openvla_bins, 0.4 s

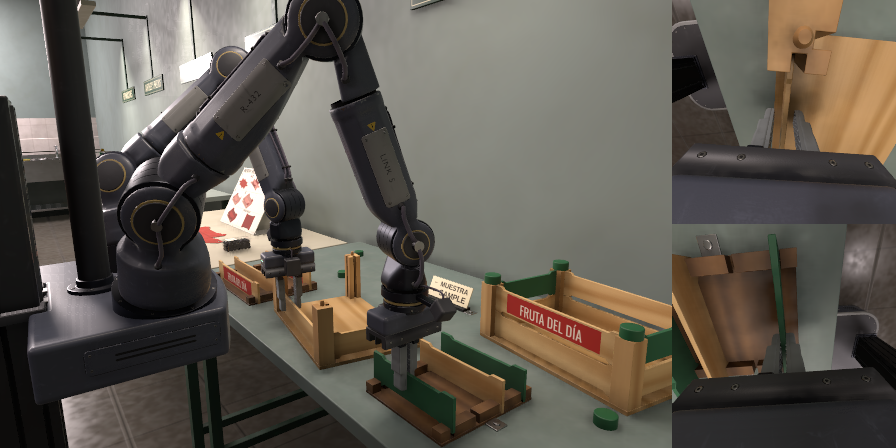R 105 240 736, 2 98 20, -83 13 -54, 5. L -102 178 1065, 4 98 20, 93 -11 36, 24. Base. Camera 433, -3 -98 -20

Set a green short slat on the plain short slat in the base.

118 63 142 127 77 118 0 125 69 118 128 128 128 65 128 128 128
